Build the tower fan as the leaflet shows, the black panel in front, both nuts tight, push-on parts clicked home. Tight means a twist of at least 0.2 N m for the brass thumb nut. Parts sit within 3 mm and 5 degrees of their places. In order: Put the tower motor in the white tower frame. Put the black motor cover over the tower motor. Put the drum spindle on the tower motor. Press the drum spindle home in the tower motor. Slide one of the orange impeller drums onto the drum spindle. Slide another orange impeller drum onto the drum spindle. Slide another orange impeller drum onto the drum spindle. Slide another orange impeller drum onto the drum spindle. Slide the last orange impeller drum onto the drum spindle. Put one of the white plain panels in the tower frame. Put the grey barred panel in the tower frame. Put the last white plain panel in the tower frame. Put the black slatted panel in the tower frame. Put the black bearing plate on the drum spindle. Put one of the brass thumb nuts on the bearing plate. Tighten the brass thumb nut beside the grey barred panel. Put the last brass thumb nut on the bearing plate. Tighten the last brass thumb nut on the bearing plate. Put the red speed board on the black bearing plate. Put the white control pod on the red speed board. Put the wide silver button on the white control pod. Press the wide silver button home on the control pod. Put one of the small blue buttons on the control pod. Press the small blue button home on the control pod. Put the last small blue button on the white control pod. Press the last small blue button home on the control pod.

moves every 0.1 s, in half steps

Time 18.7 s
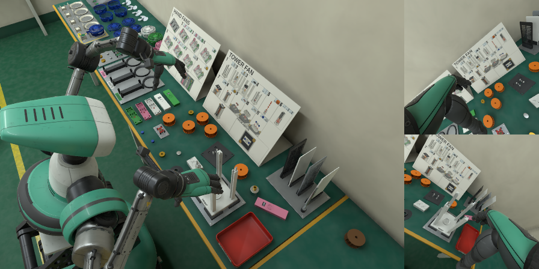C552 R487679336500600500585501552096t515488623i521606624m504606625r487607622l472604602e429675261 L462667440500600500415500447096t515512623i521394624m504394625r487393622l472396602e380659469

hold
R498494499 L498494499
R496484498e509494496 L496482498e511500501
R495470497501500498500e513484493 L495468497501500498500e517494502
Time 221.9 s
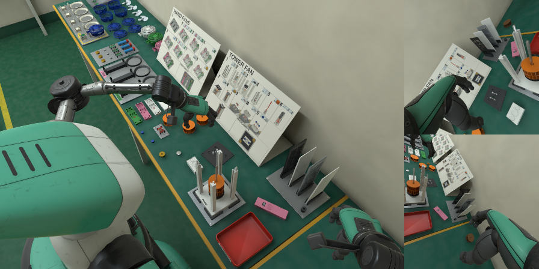C552 R568664299500600500529500596066t515506624i524587625m507587625r490540566l479539560e522647210 L487692410498599511401499488066t515494624i524413625m506413625r490460566l479461559e383656416

L474562580501520498500
L474562580501518498500
L474562580500518500500
L475562581500520500500e484504494
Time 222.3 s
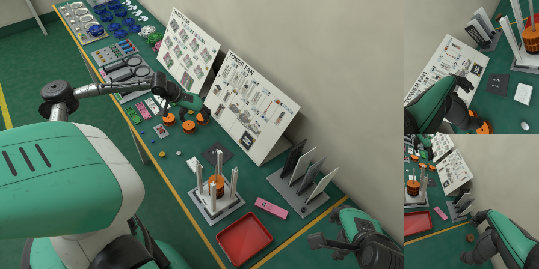C552 R568664299500600500529500596066t515506624i524587625m507587625r490540566l479539560e522647210 L482705427500599511400500502066t515494624i524413625m506413625r490460566l479461559e375658414

L474564583500520500500e494504498
L474562580501520498500
L474562577503520500500
L478560573502518501500
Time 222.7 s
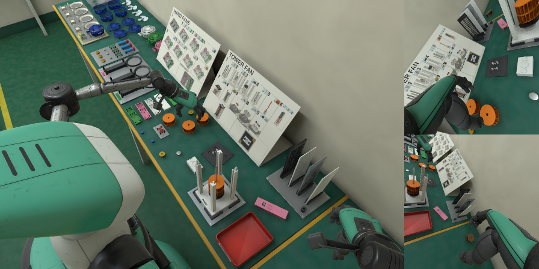C552 R568664299500600500529500596066t515506624i524587625m507587625r490540566l479539560e522647210 L476719444502599512401500517066t515494624i524413625m506413625r490460566l479461559e375660414

L484558550500512500500
L492550525
L498530509
hold
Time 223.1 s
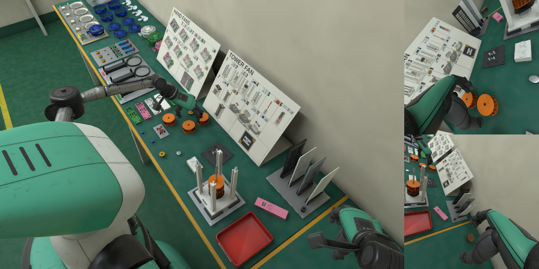C552 R568664299500600500529500596066t515506624i524587625m507587625r490540566l479539560e522647210 L474728450503599511402500521066t515494624i524413625m506413625r490460566l479461559e378664414

hold
hold
hold
L494518495502502501500
L491536489
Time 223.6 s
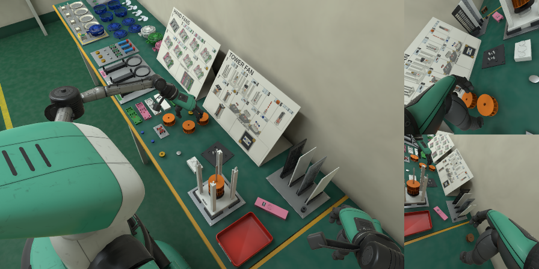C552 R568664299500600500529500596066t515506624i524587625m507587625r490540566l479539560e522647210 L474729449502599512402500521066t515494624i524413625m506413625r490460566l479461559e378665414

L492540491
L497534495
L498532499
L500526500
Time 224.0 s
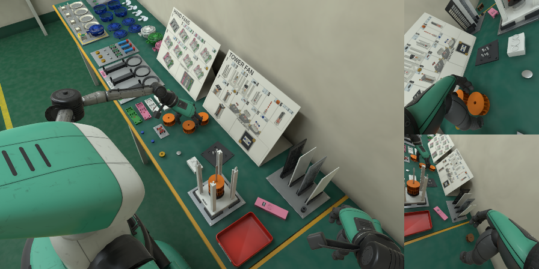C552 R568664299500600500529500596066t515506624i524587625m507587625r490540566l479539560e522647210 L473737448502599512402499521066t515494624i524413625m506413625r490460566l479461559e378667413

L500514500
L498504499
hold
hold
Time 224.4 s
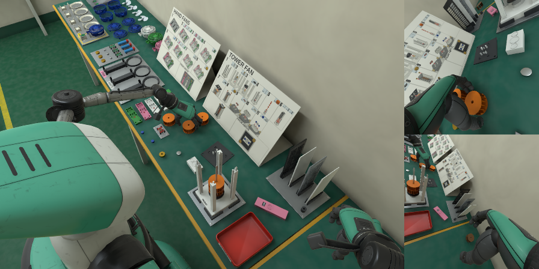C552 R568664299500600500529500596066t515506624i524587625m507587625r490540566l479539560e522647210 L473739448502599512402499521066t515494624i524413625m506413625r490460566l479461559e378668413

hold
L502500501t500495500i500505500m500505500
L503500500498500499500
Lt500495500i500505500m500505500
L500500500t500496500i500505500m500505500
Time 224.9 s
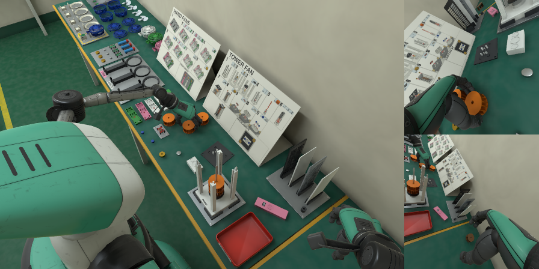C552 R568664299500600500529500596066t515506624i524587625m507587625r490540566l479539560e522647210 L473739448503599511402500521055t515489624i523419625m506418625r490460566l479461559e378668413

Lt500496500i500505500m500505500
Lt500496500i500505500m500505500
Lt500499500i501500500m500501500
Lt500494500i500502500m500502500r500500499
Lt501488499i499504500m500504499r500500497l500500497
Lt501484498i499507499m500506498l501500497
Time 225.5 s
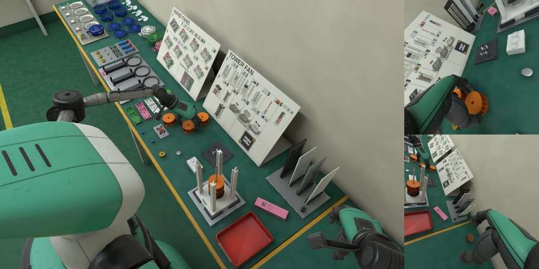C552 R568664299500600500529500596066t515506624i524587625m507587625r490540566l479539560e522647210 L473739448503599511402500521050t515486625i524422626m506421625r490460564l479461558e378668413

Lt501486498m500507498r500500497
Lt501485498i499509499m500509498r500500497l501499498
Lt502485498l500499498
hold
Lt501485498m500508499
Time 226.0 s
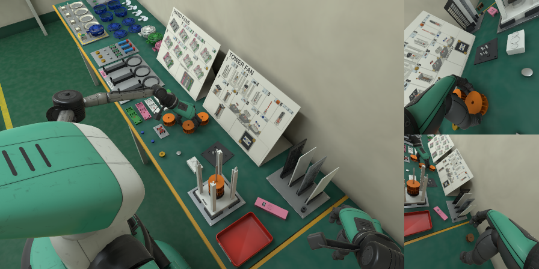C552 R568664299500600500529500596066t515506624i524587625m507587625r490540566l479539560e522647210 L473739448503599511402500521049t516486624i524423625m506422625r490460561l479460555e378668413

hold
hold
hold
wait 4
L500480500
